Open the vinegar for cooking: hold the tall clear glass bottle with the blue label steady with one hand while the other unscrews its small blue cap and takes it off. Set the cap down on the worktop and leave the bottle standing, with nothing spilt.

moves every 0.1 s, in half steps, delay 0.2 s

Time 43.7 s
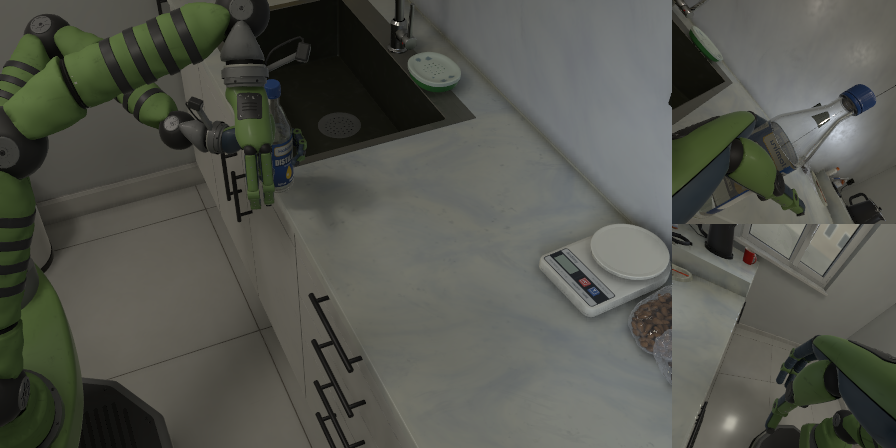C543 R467701481500600501505501400045t515511646i523571644m506571644e379673474 L466740544555499417417499445049t514496649i522423642m506439643e339724631

R431590552 L396554489502522501500
R434586558 L407570489502522501500
R434582564500502500500 L418584491503522499500
R433576572500504500500 L431598491503524499500
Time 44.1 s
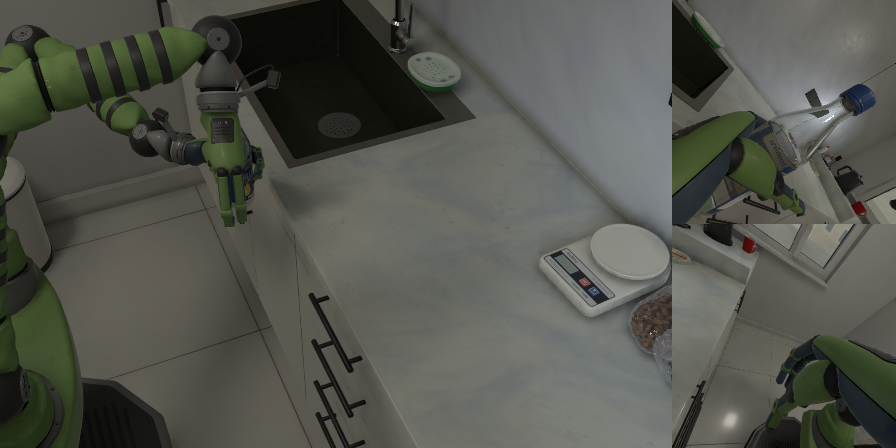C543 R454719491500600500505500400045t515511646i523571644m506571644e365672477 L445751542544499410410499456050t514496649i522423642m506439643e325738638

R433572578500508500500 L441604494502522501500
R435564585500510500500 L445608494502522501500
R438556589500512500500 L445608494502522501500
R440548596500512500500 L444606491503522499500t502482501i500508500m500506499
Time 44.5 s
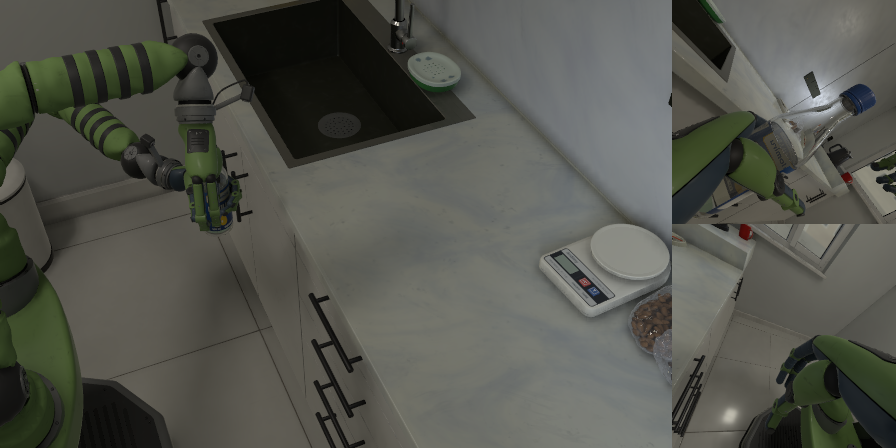C543 R441733506500600500500500400045t515511646i523571644m506571644e356677485 L433771540531499405405500469050t514496649i522423642m506439643e315767641

R440542600502514501500 L444602491504520499500
R443536605502512501500 L449590493504516501500
R445532606502512501500 L460572495504512501500
R446532608501512503500 L468550495
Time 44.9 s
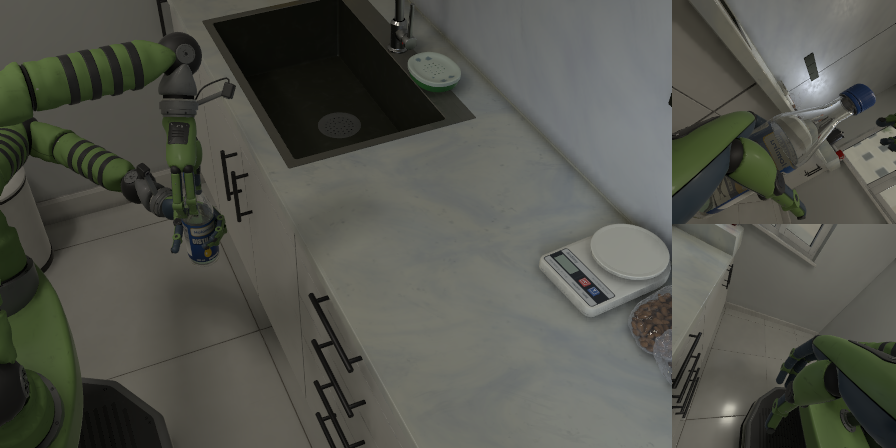C543 R429742528501600500491500400045t515511646i523571644m506571644e352685496 L421792539518498402402500482054t515500649i522423642m506439643e303796635

R447534604501512503500 L477534494504504499500
R454536590502512501500e517542542 L486518497
R462540574502510501500e529520521
R474536552502508501500e528510510 Lt501479502m499506500
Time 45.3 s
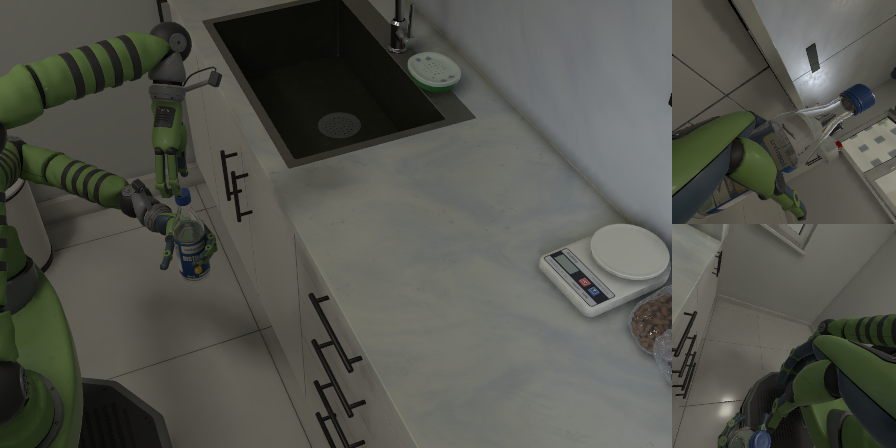C543 R419749547500600500483500401045t515511646i523571644m506571644e353694506 L417799538516498401401500484054t515500649i522423642m506439643e297805630

R483532532
R490520516 L499496497504500499500
hold
Lt501482501i500508501m500508498
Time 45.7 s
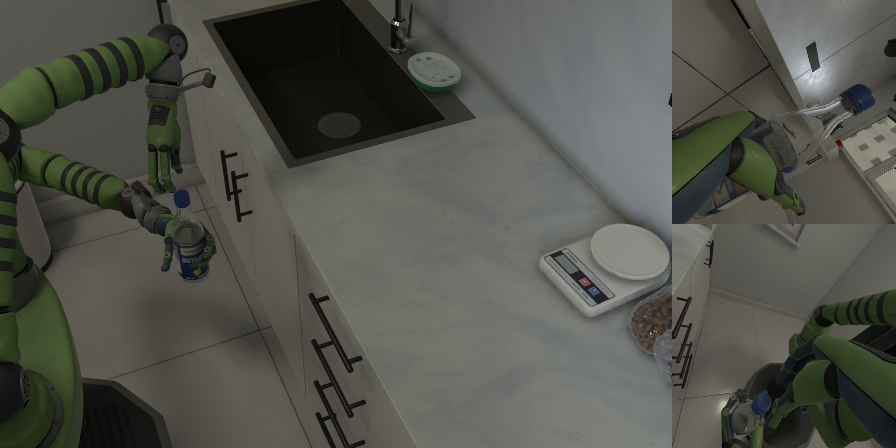C543 R416755553500600500481500402045t515511646i523571644m506571644e357696508 L417799538516499401401500484050t515495649i522423642m505438644e297804630

hold
L501496498504500499500
Li500511499m500507498
hold
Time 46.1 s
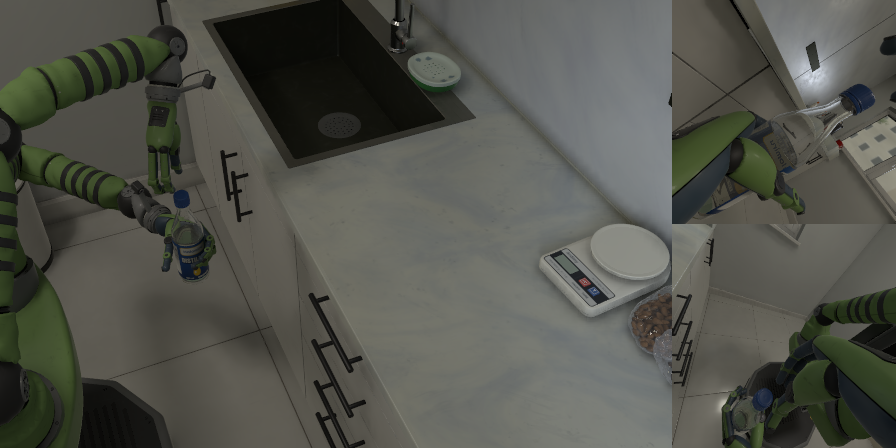C543 R416755553500600500481500402045t515511646i523571644m506571644e357696508 L417799538516499401401500484050t515495649i522421643m505438644e297804630

hold
Lt500482501i500509500
R499498496 L497494497
hold
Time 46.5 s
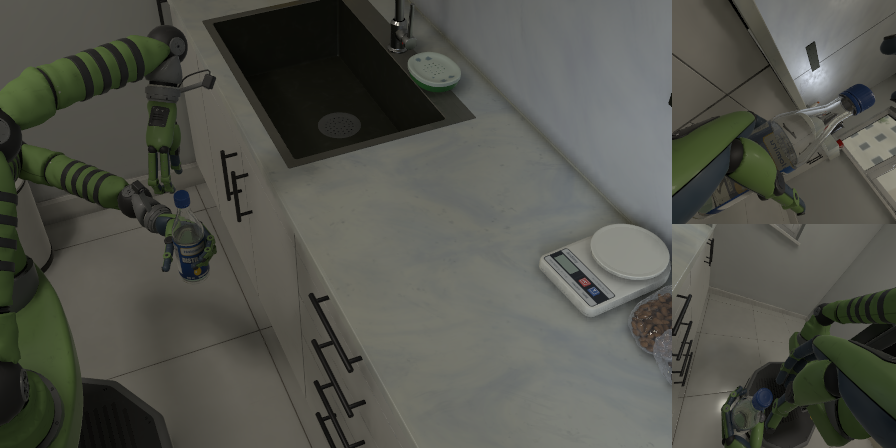C543 R416755553500600500481500402045t515511646i523571644m506571644e357696508 L417799538516500401401500484050t515495649i522422643m505439644e298803631

hold
hold
R507506492500502500500 Lm501506499
R515516488500506500500
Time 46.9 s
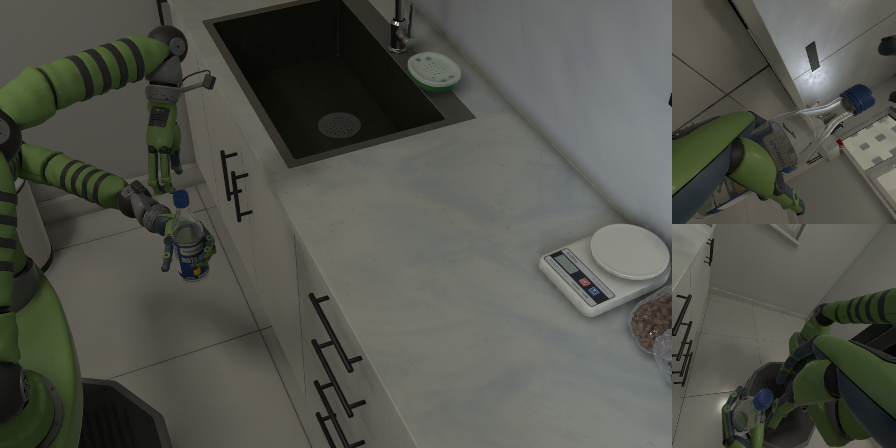C543 R416755553500600500481500402045t515511646i523571644m506571644e357696508 L417799538516500401401500484050t514495649i522422643m505439644e298803631

R517530487500508500500
R515538488500508500500
R507536492
R504524495
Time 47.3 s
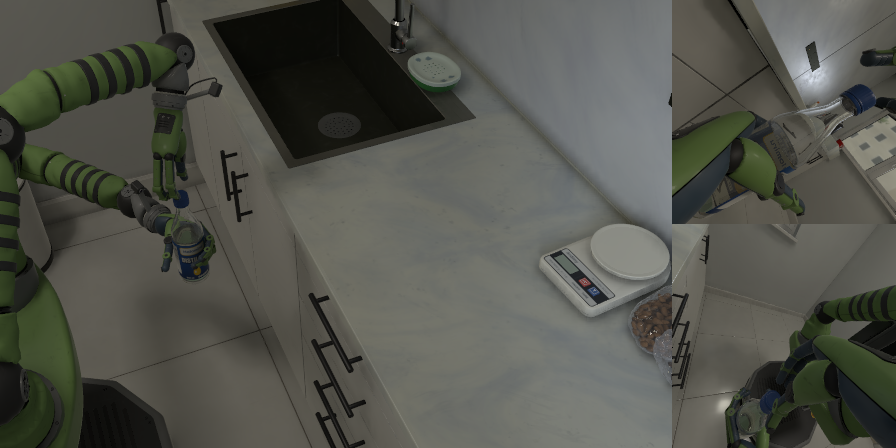C543 R419761551500600500476500403045t515511646i523571644m506571644e358697509 L417799538516500401401500484051t514496649i522422643m506438644e298803631

R501512498
hold
hold
Rt500503500i500497500m500497500
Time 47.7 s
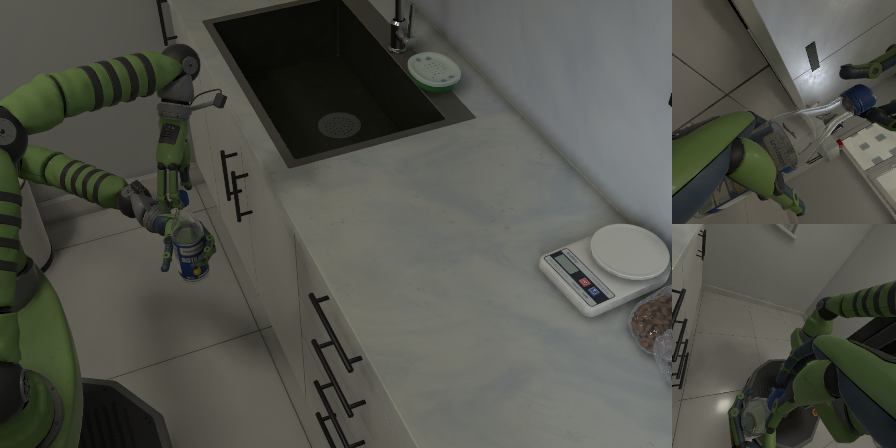C543 R419764551500600500476500403045t515511646i523571644m506571644e358698510 L417799538516500401401500484051t514496649i522422643m506438644e298803631

Rt500509500i500491500m500492500
Rt500503501i499498500m500499500
Rt500514501i499491498m500495499
Rt499504500i500496500m500499500
